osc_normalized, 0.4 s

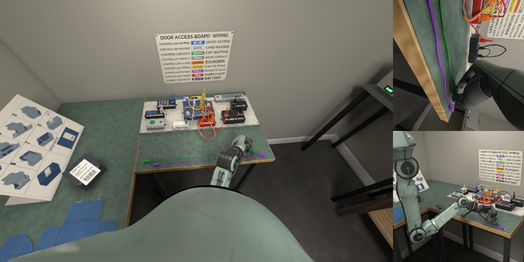R 553 -167 873, 25 -78 -58, 95 32 -3, 0, tips 19 43 148, 21 70 151, 8 53 77, -13 50 69. Base. Head 14 53. Camera 102 17 1567, 58 14 -80, 23 -97 0

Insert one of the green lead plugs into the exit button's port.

[0.000, 0.001, 0.084, 0.000, 0.000, 0.000, 1.00, -0.005, -0.066, 0.026, -0.011, 0.068, 0.032, 0.000, 0.002, -0.007, 0.000, 0.009, -0.004, 0.000, 0.000, 0.000, 0.000, 0.000]
